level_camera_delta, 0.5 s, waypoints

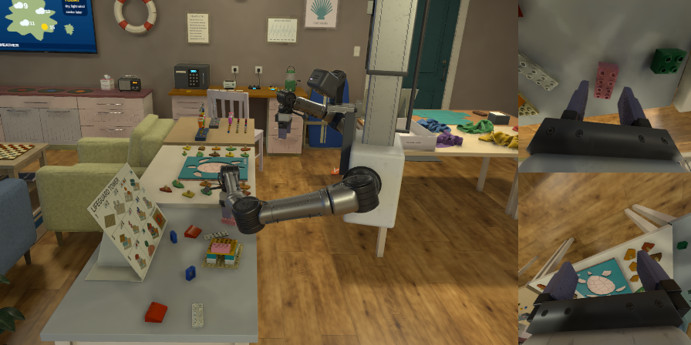R 138 540 1958, 0 100 0, -25 0 -97, 94. L -103 782 1570, 1 100 0, 39 0 92, 48. Base. Camera 832, 1 36 93, 100 -2 0

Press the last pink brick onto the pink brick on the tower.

R500500500 L500518501501500500500 B500500500
